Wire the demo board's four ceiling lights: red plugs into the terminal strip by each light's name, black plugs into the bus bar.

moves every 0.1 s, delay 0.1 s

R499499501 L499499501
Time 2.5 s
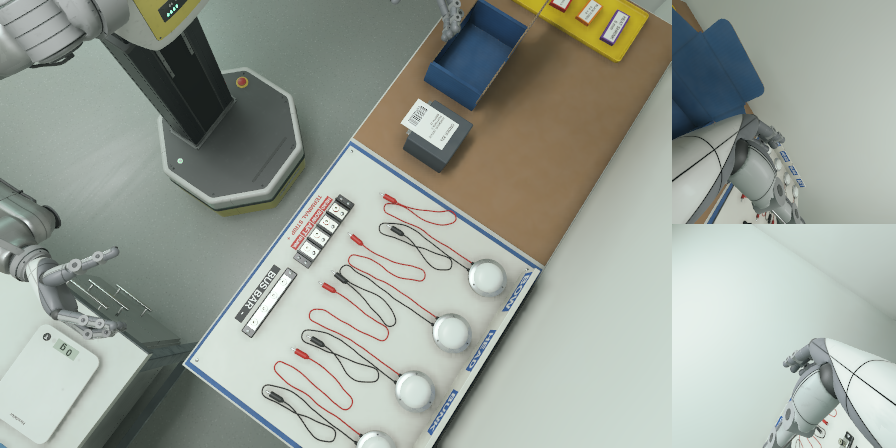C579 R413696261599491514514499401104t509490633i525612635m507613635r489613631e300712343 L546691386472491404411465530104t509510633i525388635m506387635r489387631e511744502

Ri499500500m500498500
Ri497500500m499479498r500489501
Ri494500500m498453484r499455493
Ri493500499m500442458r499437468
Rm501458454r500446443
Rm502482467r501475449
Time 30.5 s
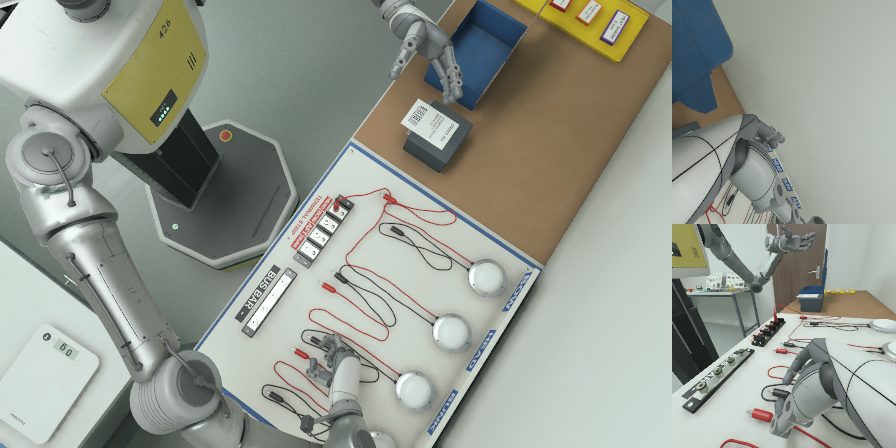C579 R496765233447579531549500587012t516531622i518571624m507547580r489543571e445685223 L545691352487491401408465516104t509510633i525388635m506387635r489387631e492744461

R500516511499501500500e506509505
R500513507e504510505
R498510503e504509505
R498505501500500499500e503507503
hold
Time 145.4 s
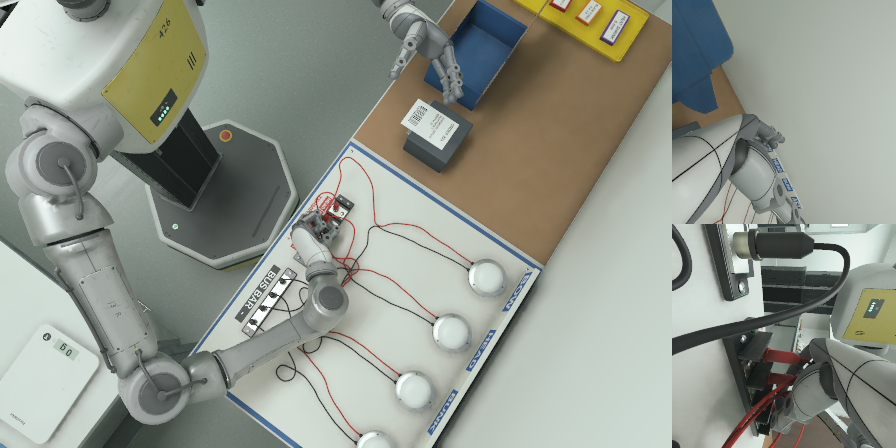C579 R500763306544554572418490557001t517535623i521556624m507549567r488547560e428710222 L545691352487491401408465516104t509510633i525388635m506387635r489387631e492744461

R498502500t506541476i508467469m500500501
R497503501t506541476
R497505501t506541476r500500499
R497507501t506541476
R496508501t506540476i509466468
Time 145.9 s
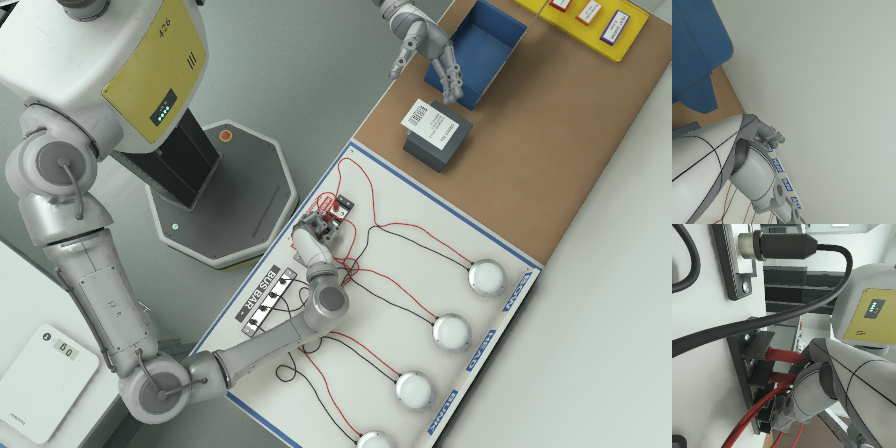C579 R500763306544553572418491557000t517536623i520557624m507549568r488546560e428710222 L545691352487491401408465516104t509510633i525388635m506387635r489387631e492744461

R496510501t506540476
Rt506540475r500501500
R496509502t506540476
R496505503t506540475
Rt506540476
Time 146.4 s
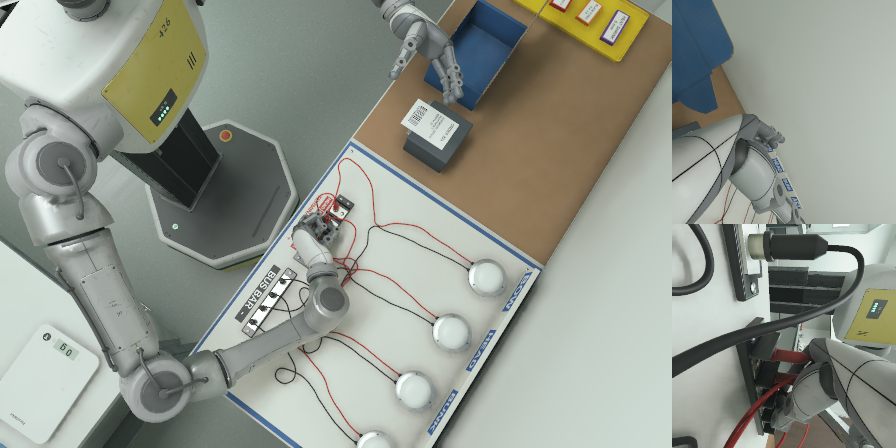C579 R500765306544554572418491557000t517537623i520557624m507549568r488547560e428711223 L545691352487491401408465516104t509510633i525388635m506387635r489387631e492744461

R496503503t506540476
R496500503t506540476
R496499503t506540475
R496498503t506540475i509465468
Rt506540475
Rt506540475
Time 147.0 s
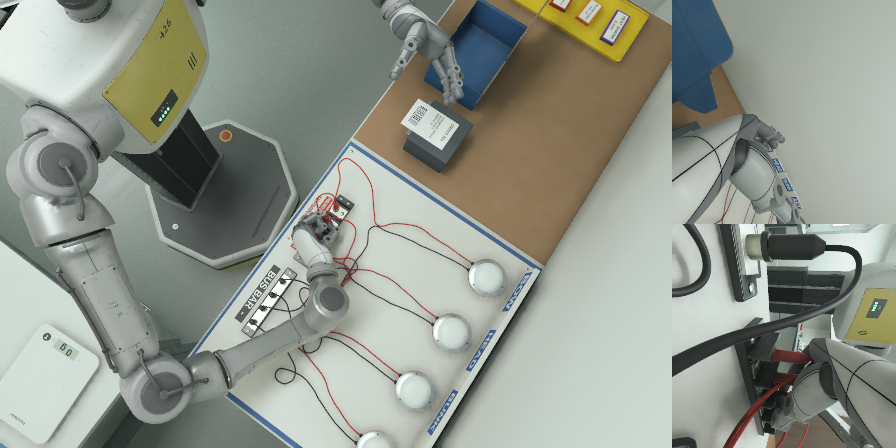C579 R500765306544554572419491557000t517537623i520557624m507549568r488547560e428710222 L545691352487491401408465516104t509510633i525388635m506387635r489387631e492744461

Rt506540475
Rt506540475
Rt506540475
R496499503t505536479i508469473m500500501r500499501
Rt502520490i503485488m500499505r501498505
Rt500501498i499506498m500499510r501496508
Rt499495499i498513500m500499511r501497508
Rt499495500i497516501m500500509r500499506
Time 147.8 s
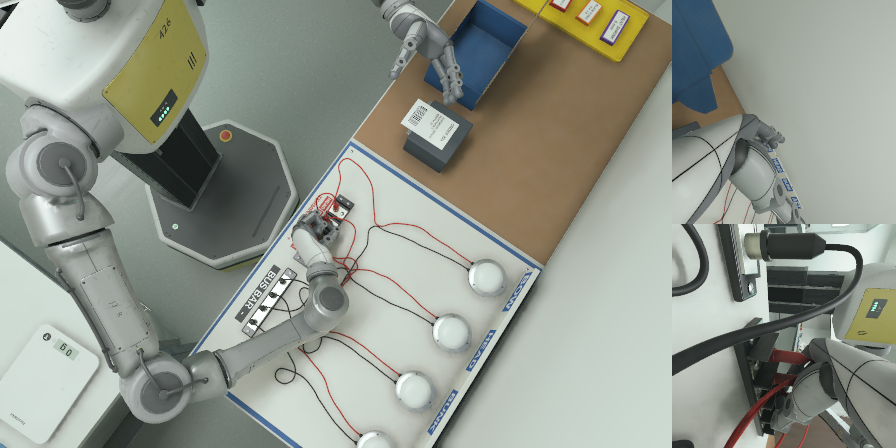C579 R500765306544554572419490557002t517535622i520559622m507547574r489544566e428710222 L545691352487491401408465516104t509510633i525388635m506387635r489387631e492744461

Rt499495500i498511502m500500507r500500504
hold
Rm500501505
Rt500501500
R499501501m500502504
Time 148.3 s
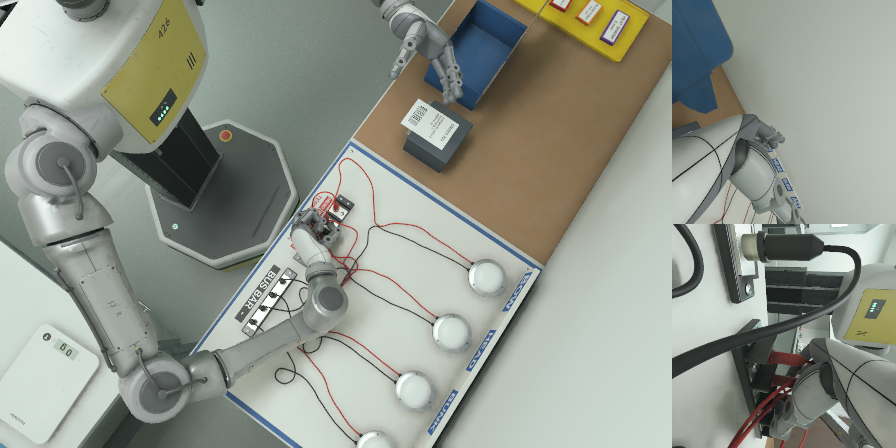C579 R499764306544554572418490557014t516529622i518572624m507546580r490543571e428710222 L545691352487491401408465516104t509510633i525388635m506387635r489387631e492744461

Ri500499500
Rt500501500m500501504
R499498502497500499500
R500493503493500498500i500499500m500501503
R501490503492500498500i500499500
R501489503493500498500
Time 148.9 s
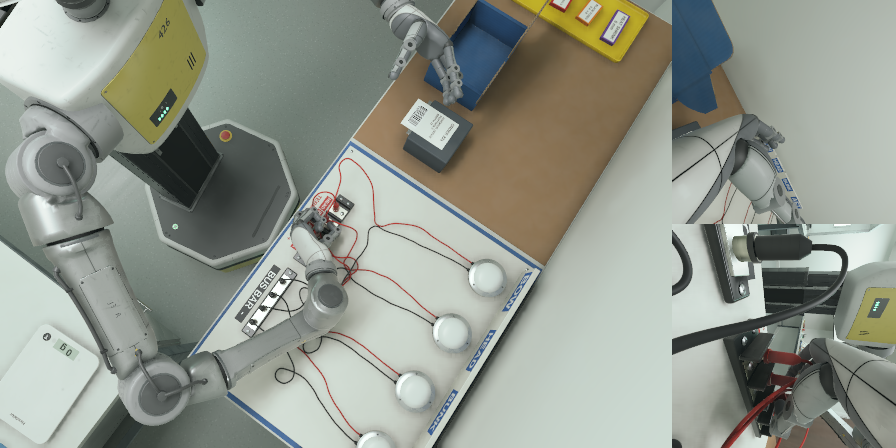C579 R500763306544557569418494557012t516531622i518572624m507547583r490543571e428708222 L545691352487491401408465516104t509510633i525388635m506387635r489387631e492744461

R500491501495500499500m500500498
R499495500
Rm500499498
Rm500499499
hold
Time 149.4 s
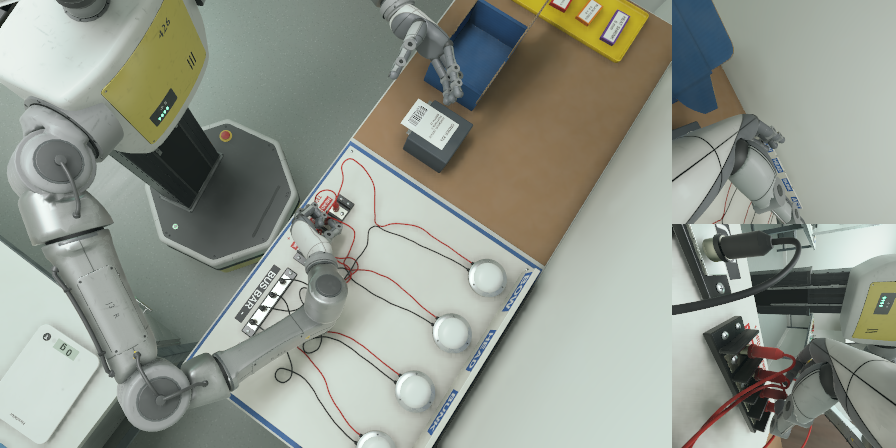C579 R500760306545561565418499558012t516531622i518571624m507547581r490543571e430703220 L545691352487491401408465516104t509510633i525388635m506387635r489387631e492744461

R500499500t501504500i501496500m500500499
R501499499499501499500t501505500i501495500
R501500499t501505500i501495500
Rt501505500i500495500
Rt501505500i500495500
Rt500499500i500495500
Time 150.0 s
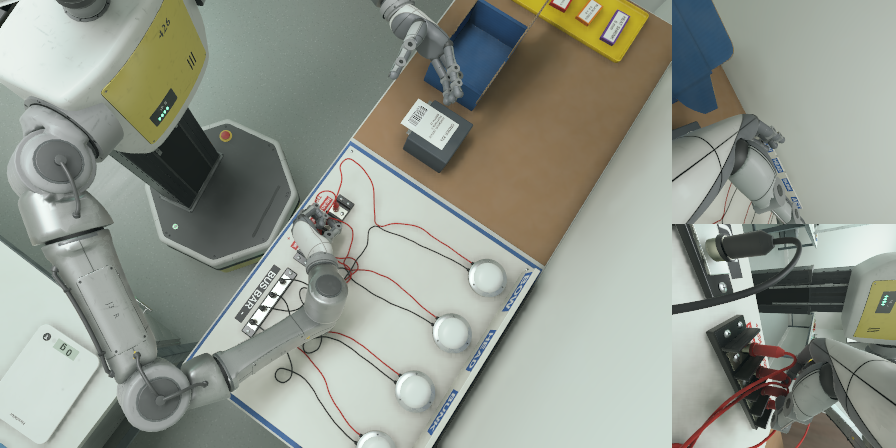C579 R501761306546561564419500558003t517536622i519564624m507547580r490543571e430703220 L545691352487491401408465516104t509510633i525388635m506387635r489387631e492744461

R499500500t500499500i501495500
R499501500t501511496i502490495m500500499r500500499
R499503500t503527489i505478485m500500497r500500497
R499505500t506539478i508468473m500500496
R499506500t505540477i508467472r500500497
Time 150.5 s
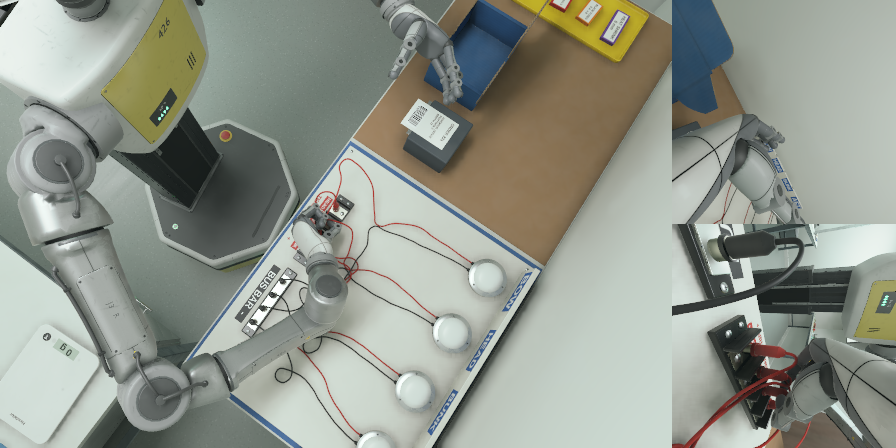C579 R501761306546561564419500558000t518538622i519560623m507547578r490543570e430704221 L545691352487491401408465516104t509510633i525388635m506387635r489387631e492744461

R499508500t505539478m500500497r500500497
R499508500t505538478m500500497r500500497
R498508501t505537478i508467474m500500497r500500497
R498506501t505537479m500500497r500500497
R497502501t505537479m500500497r500501497
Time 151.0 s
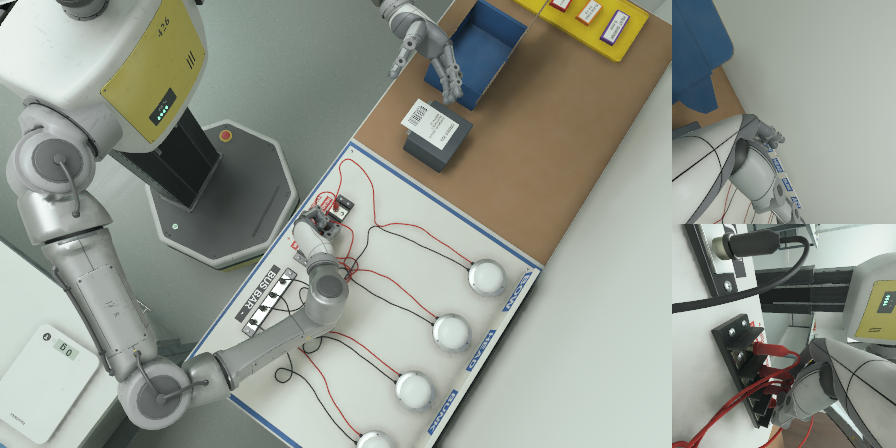C579 R501761306546561564419501558000t518540621i519562622m507547573r490543565e430704221 L545691352487491401408465516104t509510633i525388635m506387635r489387631e492744461

R497500501t505537479m500500497r500501497
R497497501t505537478m500500497
R497497501t505537478m500501498r500501498
R498497501t505537478m500501498
Rt505537478m500501499r499502499
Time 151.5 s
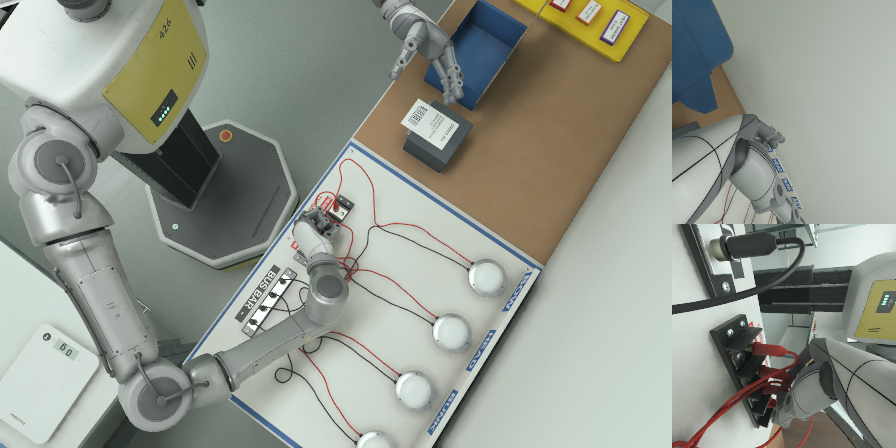C579 R501761306546562564419500558000t518541621i519562622m507548569r490545561e430703221 L545691352487491401408465516104t509510633i525388635m506387635r489387631e492744461

Rt505536478m500501499
Rt505536478
Rt505536478
Rt505536478
Rt505536478
Rt504531482i507469478m500500501r500500501
R497498501t501513493i503486491m500499506r501498505
Rt498492500i499506500m500498509r501498508
Rt498486501i498513501m500500507r500500507
Rt497485501i497515501m500500507r500499506
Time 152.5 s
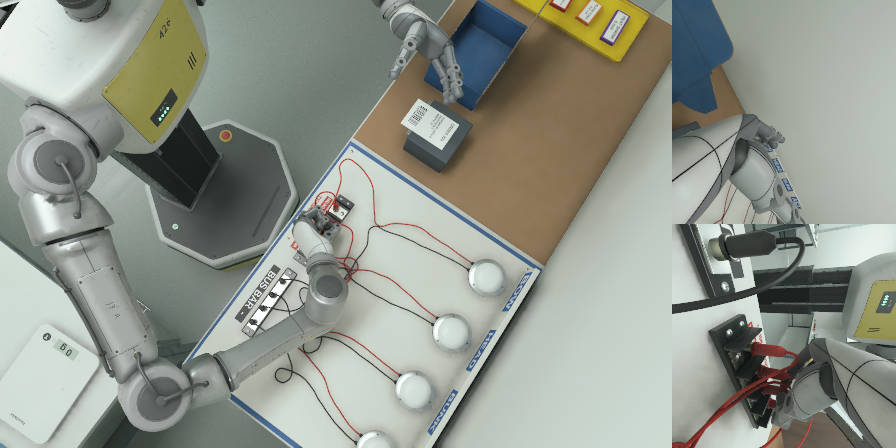C579 R501761306546561564419500558000t518539621i521562622m507547573r489544565e430703221 L545691352487491401408465516104t509510633i525388635m506387635r489387631e492744461

Rt498490501i498510501
Rt499497500i499502500
Rt500501500
Rt501507499i501495499m500500499r500500499
Rt501514497i502488496m500500496r500500497
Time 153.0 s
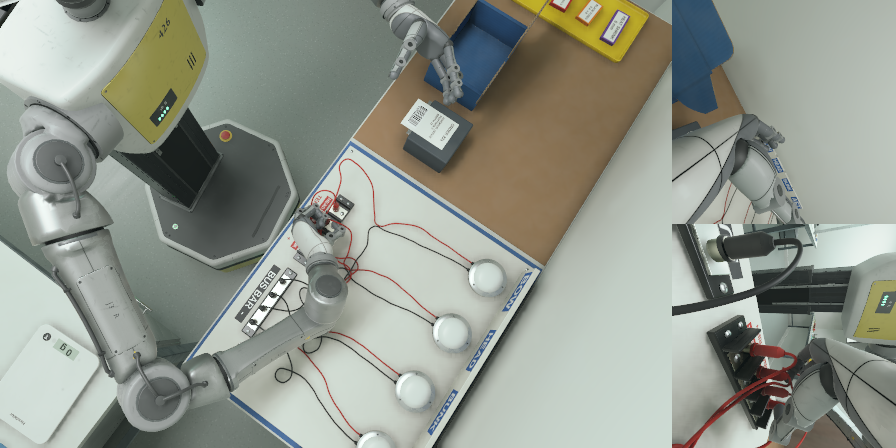C579 R501761306546561564419500558020t516525622i517575623m507547580r489543571e430703220 L545691352487491401408465516104t509510633i525388635m506387635r489387631e492744461

Rt501517495i502485494
Rt500510498i501491498m500500497r500500497
R497496497t500504500i500497501m500500497r500500497
R492490491t499498502i499504504m500500497r500500497
R488485487t499496502i499505503m500500497r500501497
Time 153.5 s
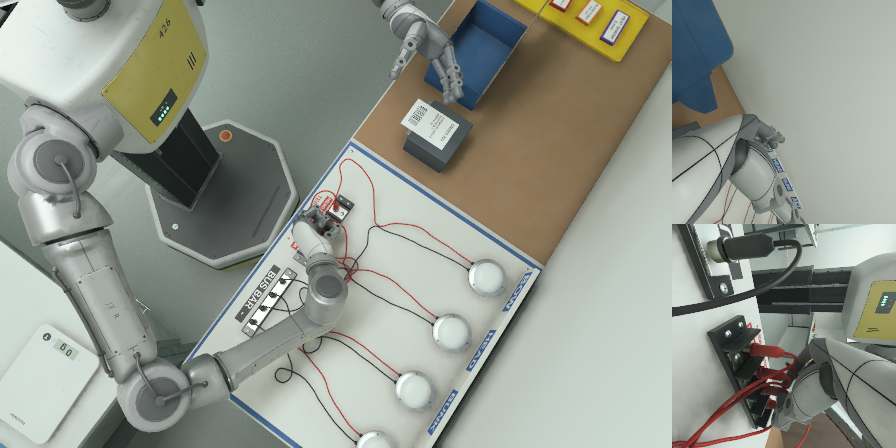C579 R501760305546561564419500558000t518539620i519563620m507547575r489543567e429703220 L545691352487491401408465516104t509510633i525388635m506387635r489387631e492744461

R487484484t499497502i499504503m499500500r500501500
R488486485i500501501m500500503r500500502
R491488489m500500504r500500504
R495492493t500497500i500501500m500500506r500499506
Rt499493500i499505500m500499504
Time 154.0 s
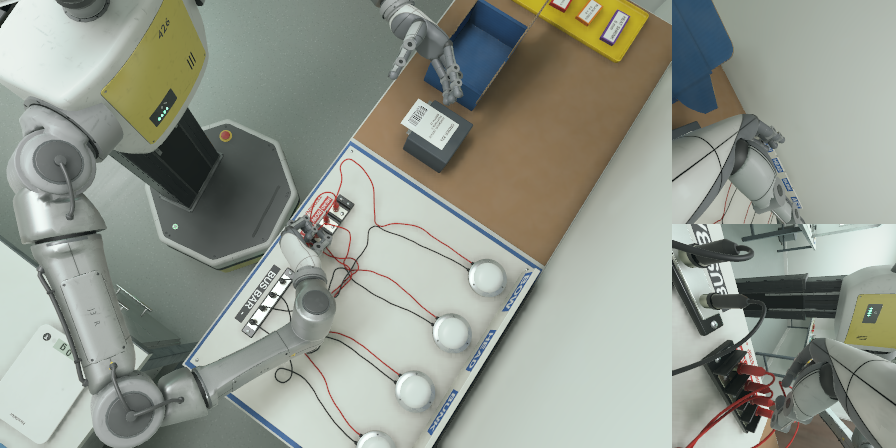C579 R495753298546561564419500558005t517536622i518567624m507547575r489544567e422697216 L545691352487491401408465516104t509510633i525388635m506387635r489387631e492744461

Rt499491500i499508500m500500502
Rm500500501
hold
hold
R496492498
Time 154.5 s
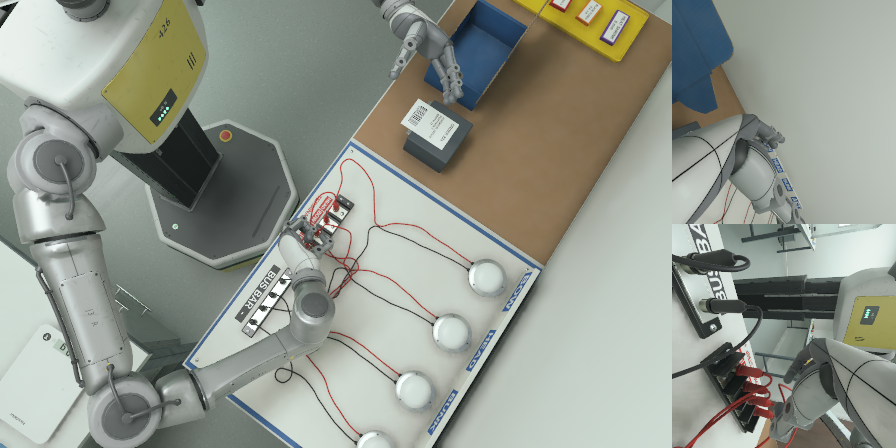C579 R495752297546561564419500558017t516527622i518575624m507547580r489543571e421696215 L545691352487491401408465516104t509510633i525388635m506387635r489387631e492744461

R494481494
R492467493499503501500
R492456494498507503500e487467491
R485454491497510504500e477463490
R474460484496512504500
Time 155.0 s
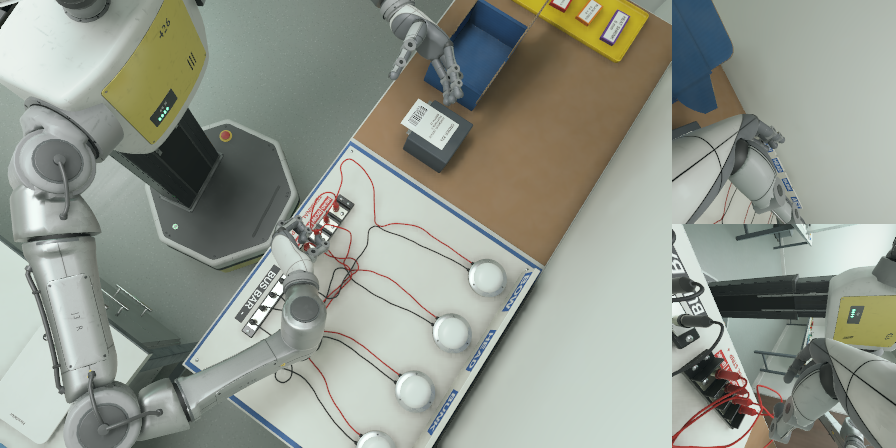C579 R492739294548564560422500562018t516527622i517575624m507547580r489543572e416687212 L545691352487491401408465516104t509510633i525388635m506387635r489387631e492744461

R465468478496513505500
R460474474497514505500
R461478474497514505500
R463481476497513505500
R469483479496513505500
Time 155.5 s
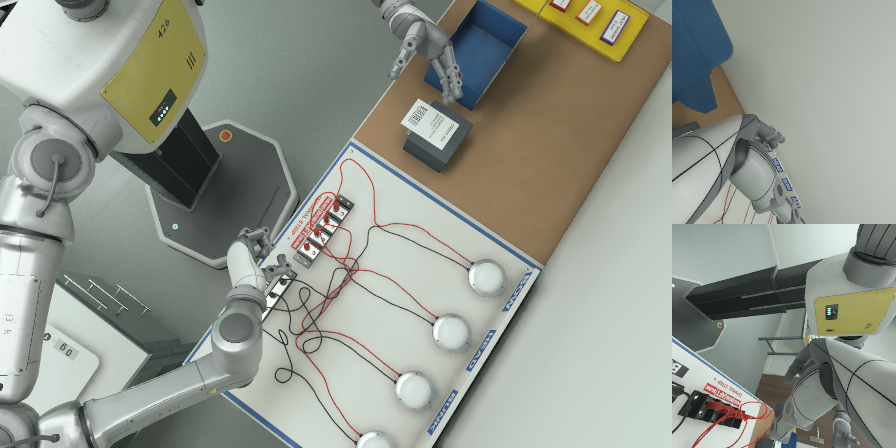C579 R475722281555572542441499580018t516527622i517575624m507547580r489543572e388666210 L545691352487491401408465516104t509510633i525388635m506387635r489387631e492744461

R474486483496512505500
R480489488497509504500
R485492492499506503500
R491495495500503502500
hold
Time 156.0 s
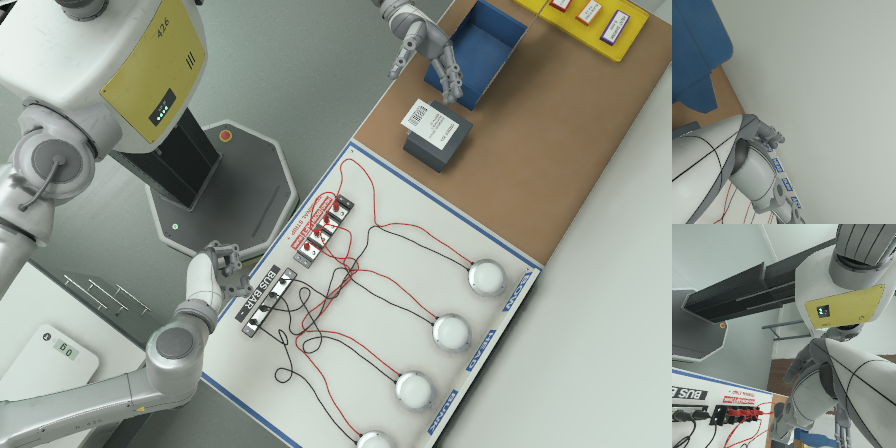C579 R462716272556578526458500591018t516527622i517575624m507547580r489543572e368652216 L545691352487491401408465516104t509510633i525388635m506387635r489387631e492744461

hold
hold
hold
hold
hold
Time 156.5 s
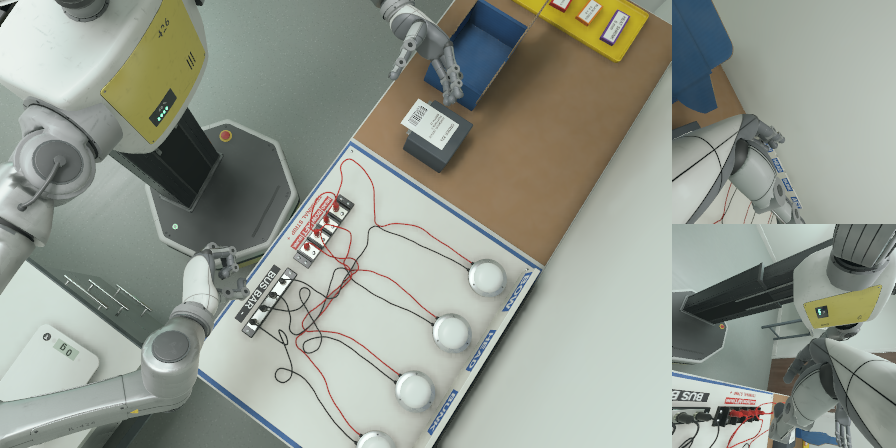C579 R461715271556579526458500591018t516527622i517575624m507547580r489543572e367651216 L545691352487491401408465516104t509510633i525388635m506387635r489387631e492744461

hold
hold
hold
hold
hold
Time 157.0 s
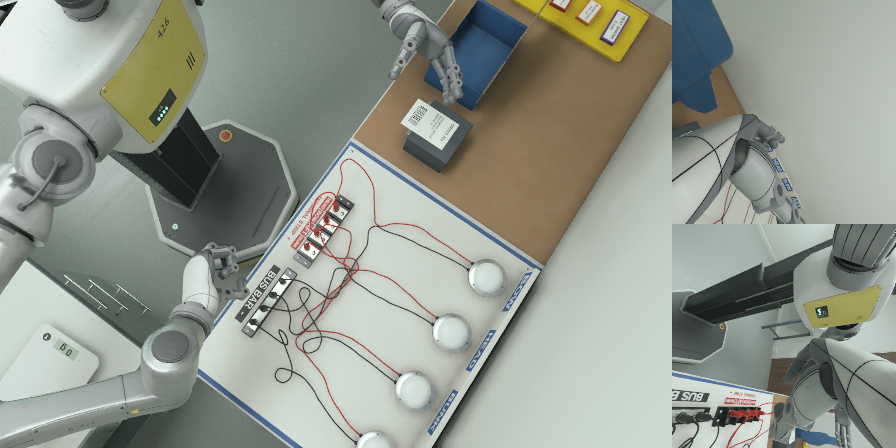C579 R461715271556579526458500591018t516527622i517575624m507547580r489543572e367651216 L545691352487491401408465516104t509510633i525388635m506387635r489387631e492744461

done
